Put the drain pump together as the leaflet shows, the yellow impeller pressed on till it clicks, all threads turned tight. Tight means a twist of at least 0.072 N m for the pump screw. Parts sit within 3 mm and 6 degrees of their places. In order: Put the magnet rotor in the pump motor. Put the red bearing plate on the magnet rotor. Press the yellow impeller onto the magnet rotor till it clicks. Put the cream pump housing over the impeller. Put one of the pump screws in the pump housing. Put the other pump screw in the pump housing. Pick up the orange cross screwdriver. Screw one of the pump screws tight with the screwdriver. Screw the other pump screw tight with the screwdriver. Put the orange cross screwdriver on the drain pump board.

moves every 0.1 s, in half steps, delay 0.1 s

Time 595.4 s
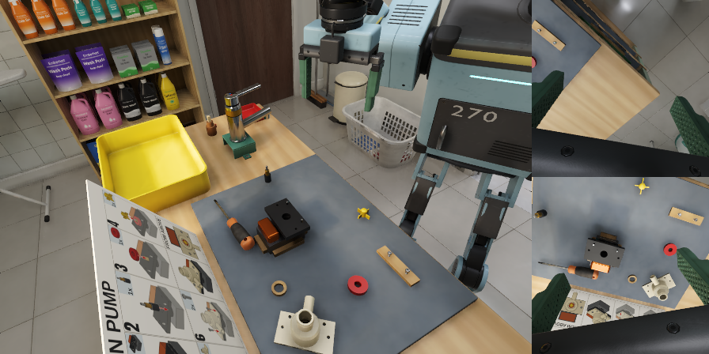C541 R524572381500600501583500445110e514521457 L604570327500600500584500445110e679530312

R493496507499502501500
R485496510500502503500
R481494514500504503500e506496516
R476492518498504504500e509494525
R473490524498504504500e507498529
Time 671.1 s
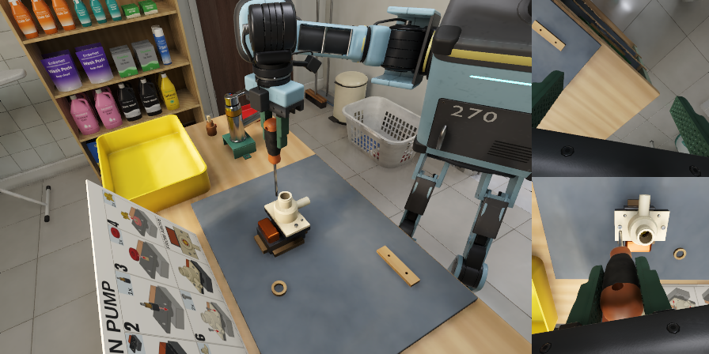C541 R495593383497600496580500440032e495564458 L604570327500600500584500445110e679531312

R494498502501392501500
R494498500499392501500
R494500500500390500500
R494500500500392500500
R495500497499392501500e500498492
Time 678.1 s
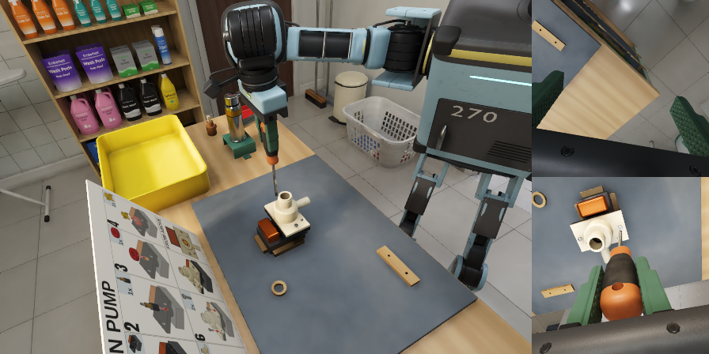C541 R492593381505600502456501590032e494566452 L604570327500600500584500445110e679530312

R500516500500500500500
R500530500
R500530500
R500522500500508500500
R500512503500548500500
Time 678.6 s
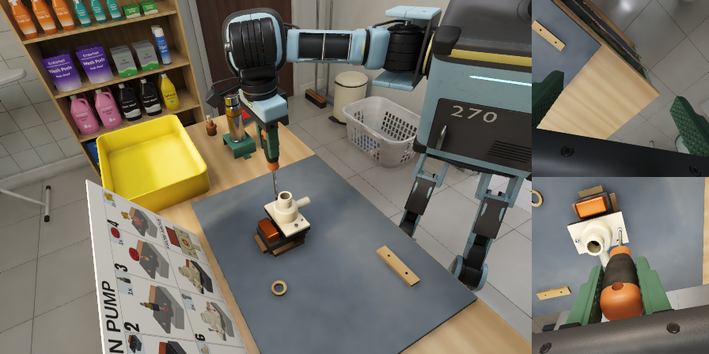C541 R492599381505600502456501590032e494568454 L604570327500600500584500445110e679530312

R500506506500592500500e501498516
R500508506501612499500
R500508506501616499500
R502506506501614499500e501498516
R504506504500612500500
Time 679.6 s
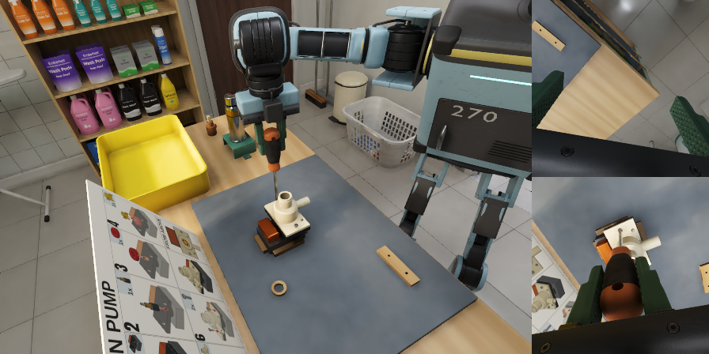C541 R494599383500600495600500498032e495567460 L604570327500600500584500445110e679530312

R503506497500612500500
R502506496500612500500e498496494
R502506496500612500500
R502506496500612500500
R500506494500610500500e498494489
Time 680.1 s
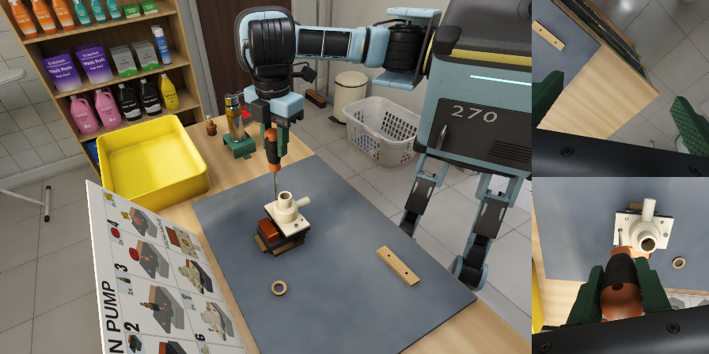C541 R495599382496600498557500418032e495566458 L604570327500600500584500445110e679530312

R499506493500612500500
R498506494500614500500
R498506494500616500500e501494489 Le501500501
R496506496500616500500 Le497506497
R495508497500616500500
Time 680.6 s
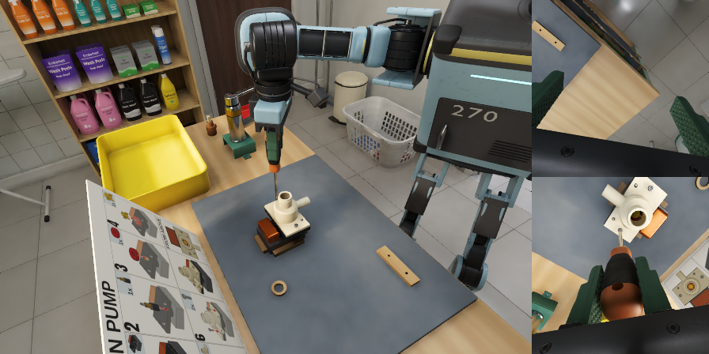C541 R495599381496600502455500411032e495564454 L604570327500600500584500445110e679530312

R493508495500616500500
R495502497503590500500
R497494500501536501500
R500482503500476500500
R503470503500426500500e503486500
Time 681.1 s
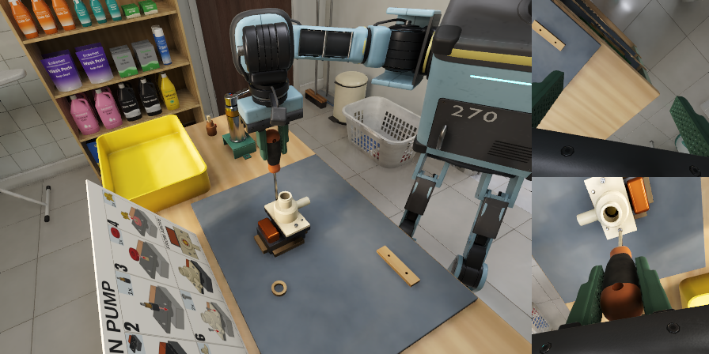C541 R494597380498600504412501453032e495564452 L604570327500600500584500445110e679530312

R505472503499398501500e502486506
R505484503499390501500
R501496504501388501500
R501500504501386501500
R501500504500388500500e501502516
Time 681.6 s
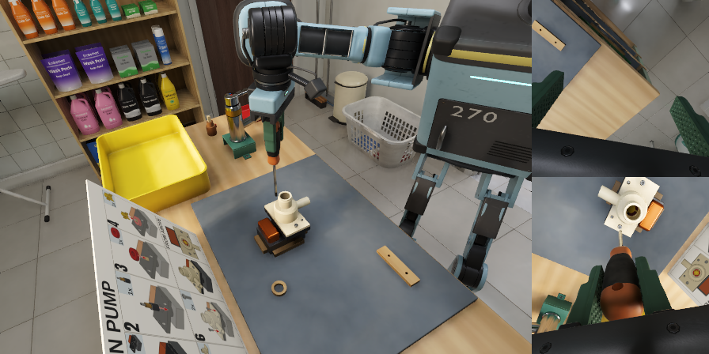C541 R495594381495600501484500401032e495564454 L604569327500600500584500445110e679531312

R500500506500388500500
R498498507500388500500
R497500505501386501500
R496500504501388501500
R496500504500390500500e502504509
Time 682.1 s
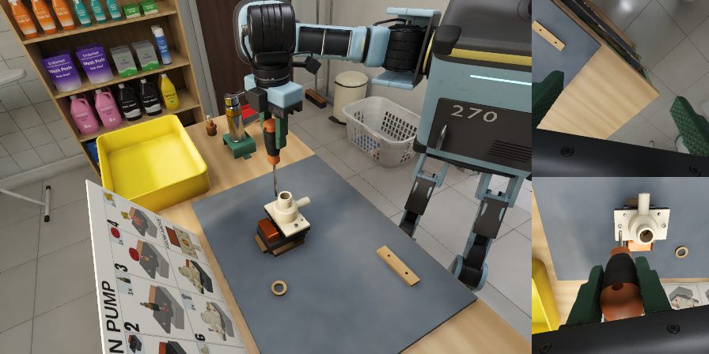C541 R495594383497600497579501439032e495565457 L604570327500600500584500445110e679530312

R494500502500392500500
R496500501499392501500
R494500500499392501500e499502499
R494500500501390501500
R496500498501388501500
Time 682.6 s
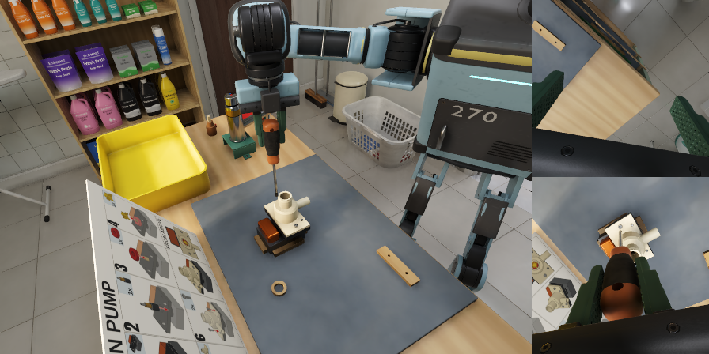C541 R493594383502600495593500536032e495566458 L604569327500600500584500445110e679530312

R496500496500386500500e498500491
R496500496499386501500
R498498494499388501500
R498500494500388500500
R500500494500386500500e499498484
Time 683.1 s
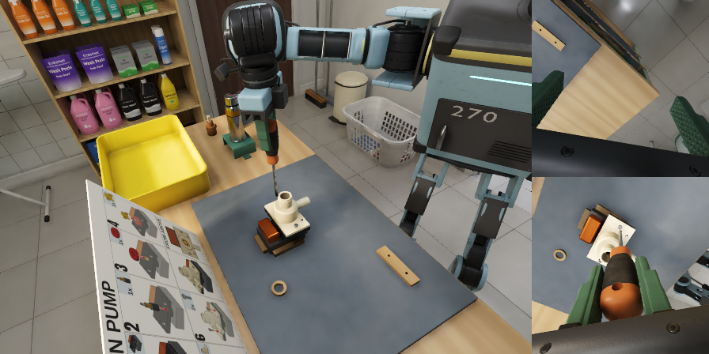C541 R492594382505600499511500599032e494567454 L604570327500600500584500445110e679530312

R500500494499402501500
R500498497499444501500
R500500500
R501500501500498500500
hold
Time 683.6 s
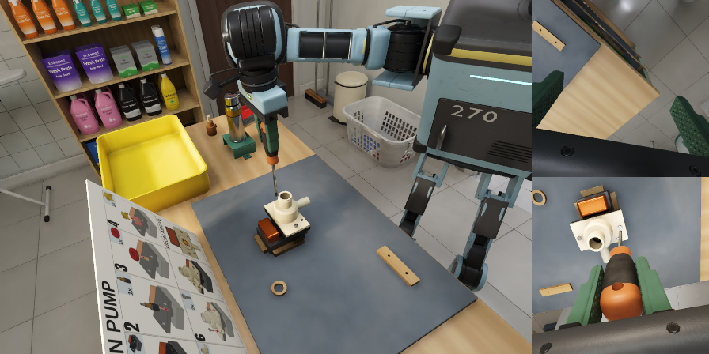C541 R492594381504600502456501590032e494567452 L604570327500600500584500445110e679530312

R500504500
R500518500
R500530500
R500528500
R500518500500514500500
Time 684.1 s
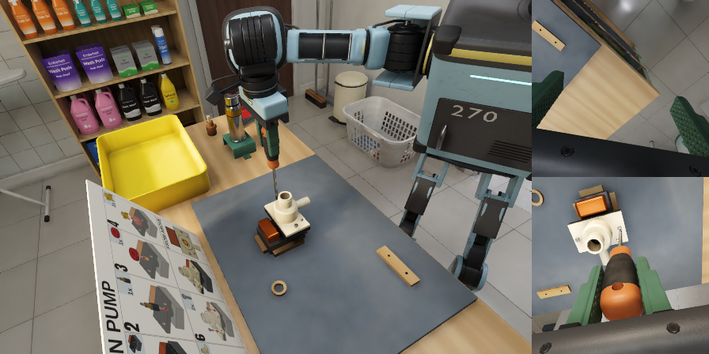C541 R492598381505600502456500590032e494569453 L604570327500600500584500445110e679530312

R500510503500558500500
R500508506501598499500e501496516
R500508506501612499500e502492520
R501508504501616499500
R503508503501614499500e500494518
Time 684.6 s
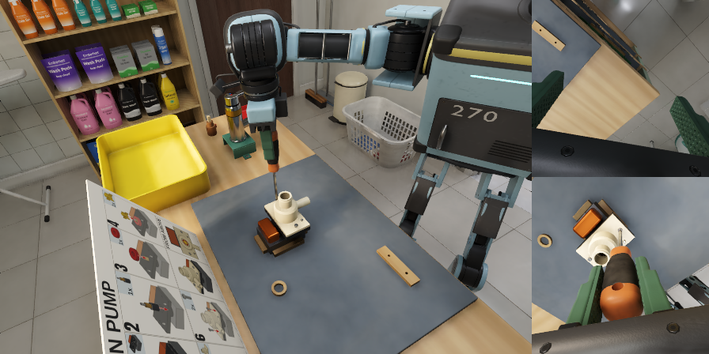C541 R493599382504600498526501597032e494568457 L604569327500600500584500445110e679530312

R504508504500612500500e500490518
R504508504499612499500e502494517
R504508502500612497500e501498510
R503508500500612497500e503500503
R504508499501610499500e501500501
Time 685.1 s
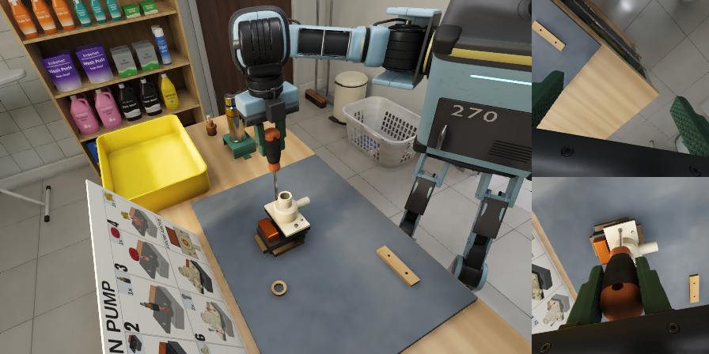C541 R494599383501600495597500524032e495566460 L604569327500600500584500445110e679530312

R504508499500610500500e501498501
R503508497500610500500e500496497
R502508496499610499500e500496494
R502508496500612500500e500496494
R500508494500612500500
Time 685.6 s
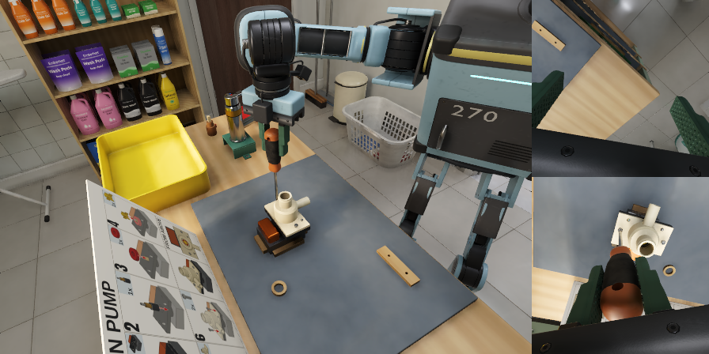C541 R495599383497600497570500429032e495565459 L604570327500600500584500445110e679531312

R500508494500610500500
R498508494500612500500
R498508494500616500500e501494489
R496508496500616500500e501492489
R496508496500618500500e501494489
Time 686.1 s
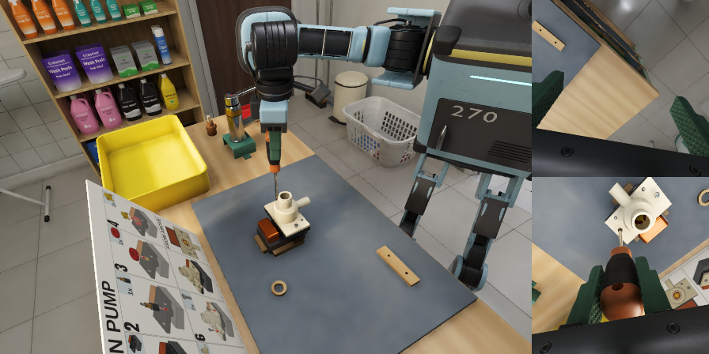C541 R495599381496600502461500408032e495563455 L604569327500600500584500445110e679530312

R495508497500616500500e500496492
R495508497501616499500e500496492
R496502498501580499500
R497492500500522500500
R501480501500464500500
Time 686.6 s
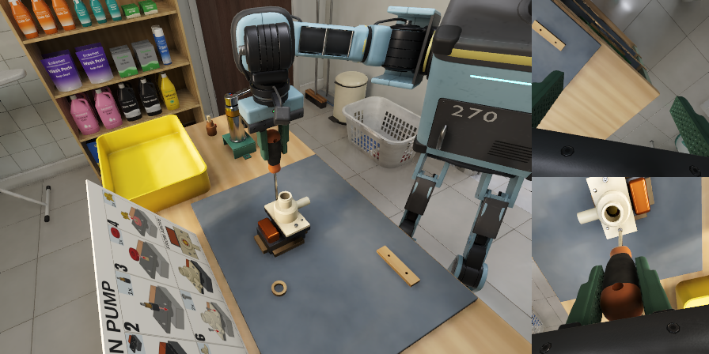C541 R494599380499600504408500462032e495562453 L604570327500600500584500445110e679530312

R503468503501418501500
R505474503501394501500
R504488504500388500500e501498510
R501498504500388500500e501500516
R501500504500388500500
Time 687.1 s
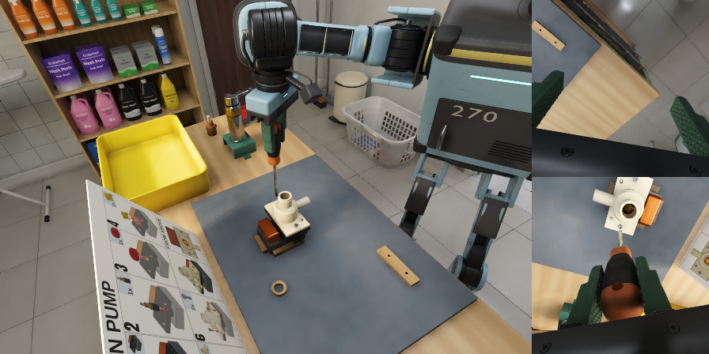C541 R495594381496600502467500406032e495561455 L604570327500600500584500445110e679531312

R501500504500388500500
R500500506500386500500
R498500507500386500500e501504516
R497500505500388500500
R496498504499388501500
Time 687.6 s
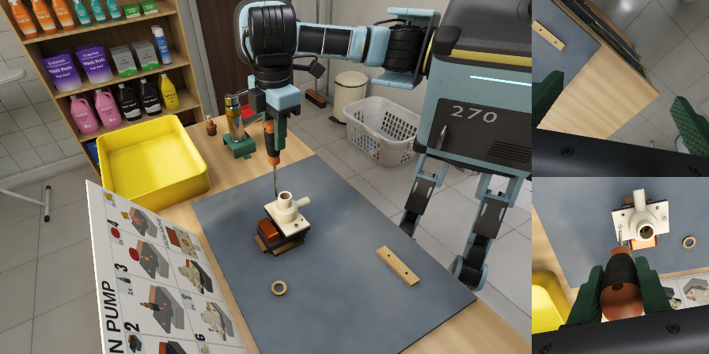C541 R495594383497600497567500426032e495564458 L604569327500600500584500445110e679530312

R494500502500390503500
R496500501501392501500e501502504
R496500501500392500500
R494498500499392501500
R494500500500390503500
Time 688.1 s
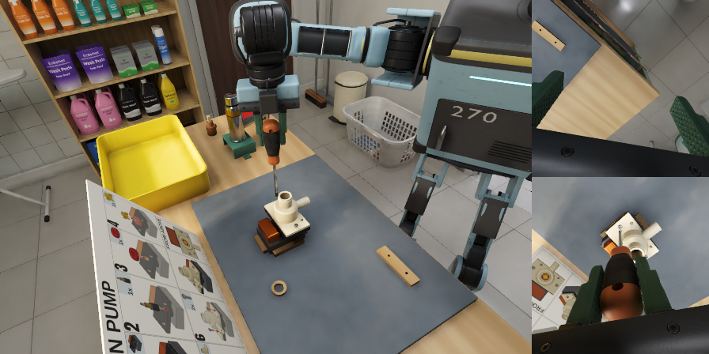C541 R494594383501600495598500521032e495565459 L604570327500600500584500445110e679531312

R495500497501388501500e500500492
R496500496500386500500
R498500494500386500500
R499500496500386503500e498502486
R499500496499388501500
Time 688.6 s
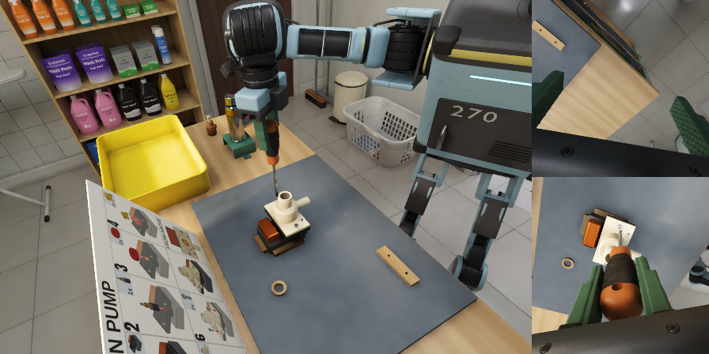C541 R492594382505600499528500596032e494566455 L604570327500600500584500445110e679530312

R500500494500388500500e499500487
R500500494500408500500
R500498497499454501500
hold
hold
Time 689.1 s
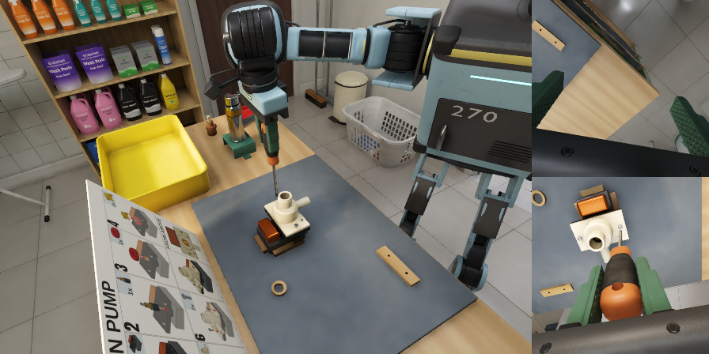C541 R492594381504600501456501590032e494566453 L604570327500600500584500445110e679530312

hold
R500516500
R500530500
R500530500
R501520501501506499500
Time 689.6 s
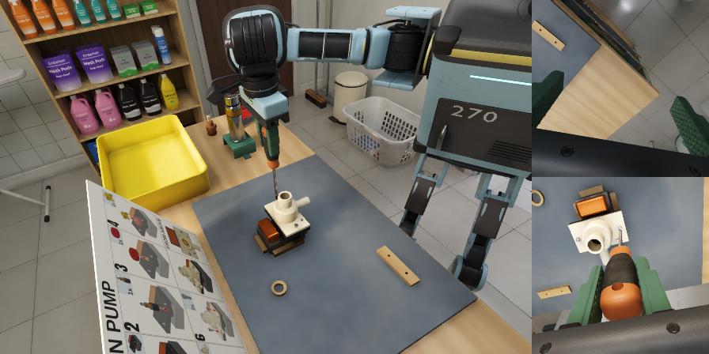C541 R492598381504600501456501590032e494568454 L604570327500600500584500445110e679530312

R500512503501544499500
R500508506501584499500e501498516
R500508506501602499500e501496516
R501508504501606499500e501498513
R501508504501606499500e501500513
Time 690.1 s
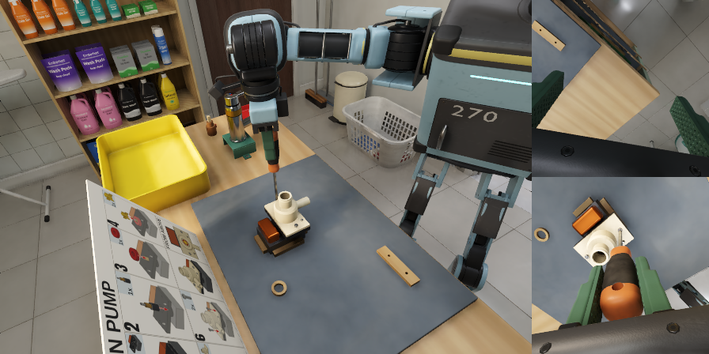C541 R493599382504600498526500597032e494567457 L604570327500600500584500445110e679531312

R501508504500606497500e501498516
R503508503499606499500
R504508502500608500500
R504508502501606499500
R503508500500608497500
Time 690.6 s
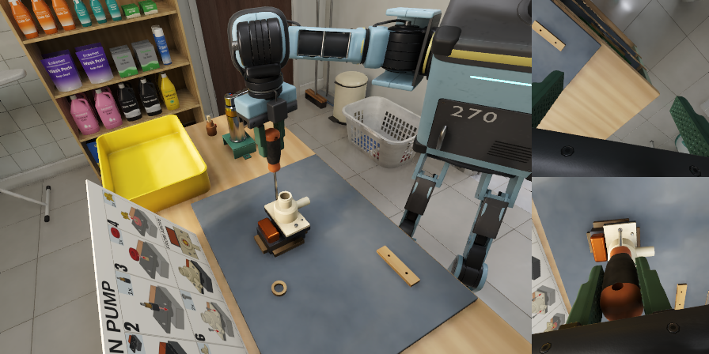C541 R494599383501600496592501539032e495567459 L604570327500600500584500445110e679531312

R503508500499606499500e500498503
R504508499500606500500e500496500
R503508497500606500500e499496496
R502508496500606500500e499496493
R502508496500606500500e499496493
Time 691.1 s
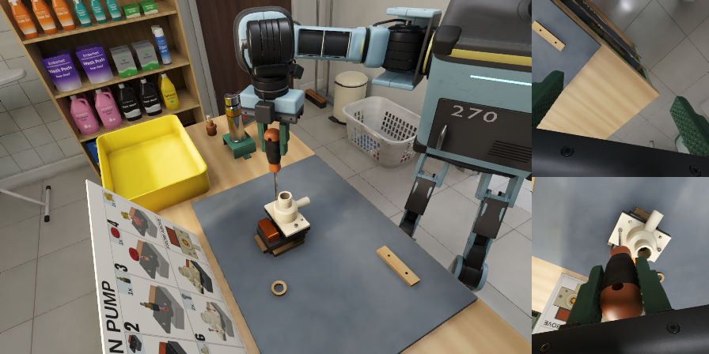C541 R495599383497600496583500444032e495566459 L604570327500600500584500445110e679530312

R502508496500606500500e499498490
R499508496500606500500e498498489
R498508494500606500500e498496489
R496508496500606500500e498496489
R496508496500600500500e499498490
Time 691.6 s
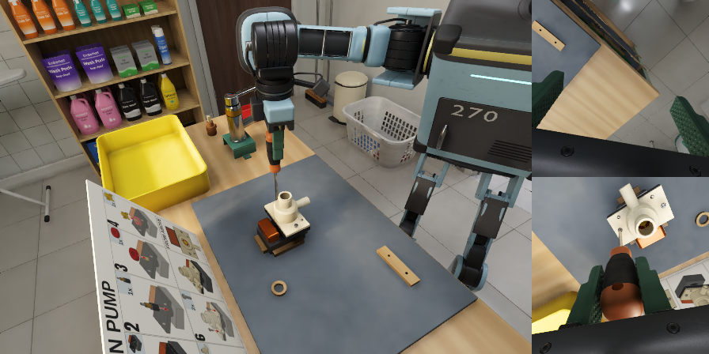C541 R496599381495600500498500400032e495565455 L604569327500600500584500445110e679530312

R496508498500564500500e499500493
R497508500500526500500e499500499
Re501502501
hold
hold
R499506501500494500500
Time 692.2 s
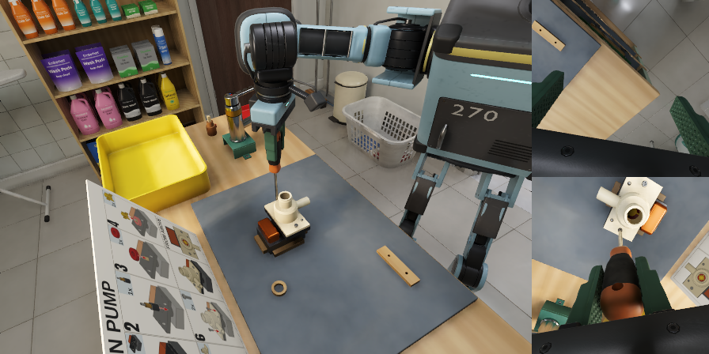C541 R495599381496600502462500407032e495564455 L604570327500600500584500445110e679530312

R499504501500486500500
R499504501501488501500
hold
hold
R499476501500500500500
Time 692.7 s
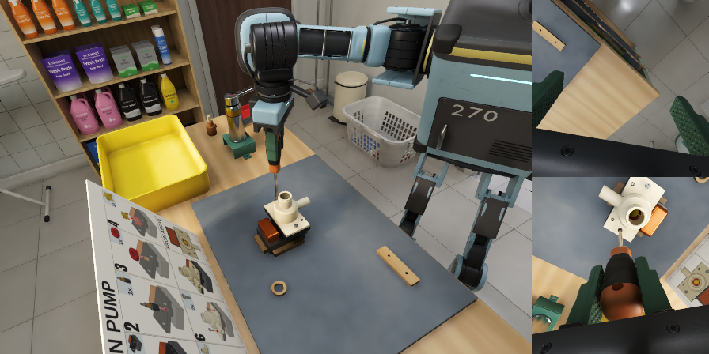C541 R495599381496600502469500405032e495565455 L604570327500600500584500445110e679530312

R499452501500492500500
R502448496500454500500
R503462495501414501500e503482492
R503468492500396503500
R502470493500394500500
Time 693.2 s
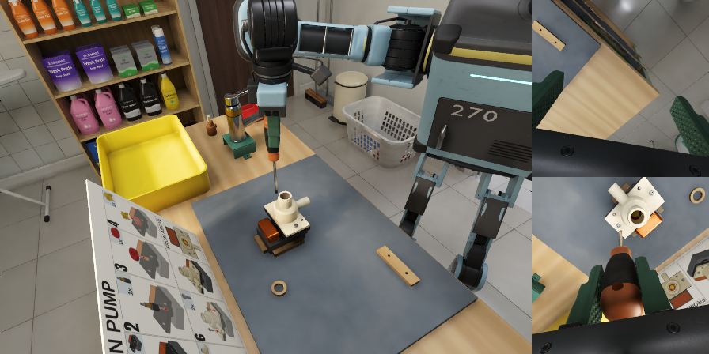C541 R495589380495600500512501401032e495561453 L604570327500600500584500445110e679531312

R502468493500392500500e503484497
R503472492500392500500e504478499
R506474489499392501500e503484492
R508482485499392501500e502490487
R510490478501392501500e504484480
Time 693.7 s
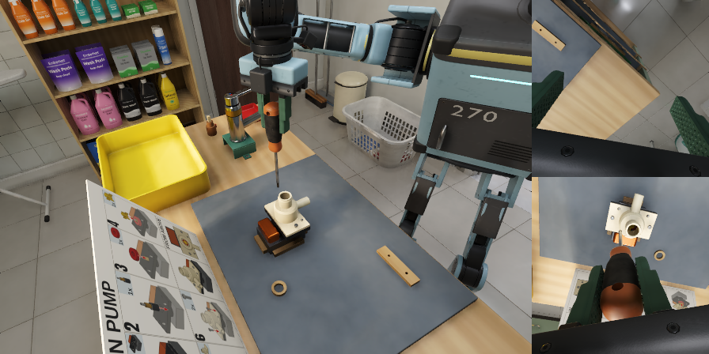C541 R497581378498600496591500459032e496557451 L604570327500600500584500445110e679530312

R513496472501392501500e504486478
R514500471499390501500
R512500471499392501500e502500472
R512500471500392500500e506486471
R513500472500392500500e506488471
